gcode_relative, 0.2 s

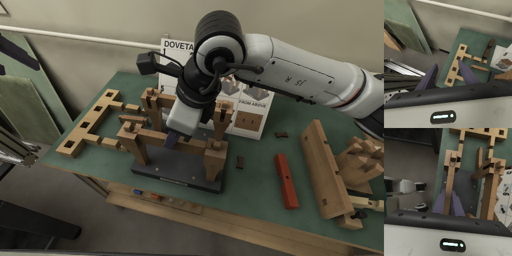R 384 62 201, 7 33 -94, 98 -21 0, 17. L 512 444 311, 55 17 -82, 30 -95 0, 66. Base. Head 2 52. Camera 145 2 553, 62 2 -79, 3 -100 0

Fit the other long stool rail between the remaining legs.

T1 G91 G1 X0.1 Y0.1 Z-3.6 A0.0 B0.0 C0.0 S35.3
